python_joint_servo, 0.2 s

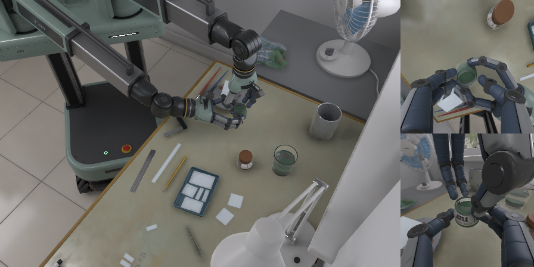R joints -40 75 214 84 -41 -5, 547 462 80, 12 96 -26, 99 -13 0, 40, tips 0 -29 145, 12 27 146, -12 28 146. L joints 30 95 160 0 -95 80, 548 465 114, 0 0 -100, 36 -93 0, 39, tips 0 28 146, 12 -27 147, -12 -28 146. Torso joints 547. Camera 1259 185 1018, -57 12 -81, 22 97 -1
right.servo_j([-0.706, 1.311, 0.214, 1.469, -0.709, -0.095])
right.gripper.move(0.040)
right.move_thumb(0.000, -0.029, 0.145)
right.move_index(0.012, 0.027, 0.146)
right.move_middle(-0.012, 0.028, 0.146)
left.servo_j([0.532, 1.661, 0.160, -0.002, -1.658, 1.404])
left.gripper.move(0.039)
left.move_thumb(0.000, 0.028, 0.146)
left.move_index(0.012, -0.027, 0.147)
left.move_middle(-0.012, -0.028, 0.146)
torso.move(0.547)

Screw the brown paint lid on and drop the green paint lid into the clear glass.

right.gripper.move(0.025)
right.move_thumb(0.000, -0.014, 0.141)
right.move_index(0.012, 0.015, 0.142)
right.move_middle(-0.012, 0.016, 0.144)
left.gripper.move(0.029)
left.move_thumb(0.000, 0.022, 0.146)
left.move_index(0.012, -0.021, 0.147)
left.move_middle(-0.012, -0.023, 0.146)
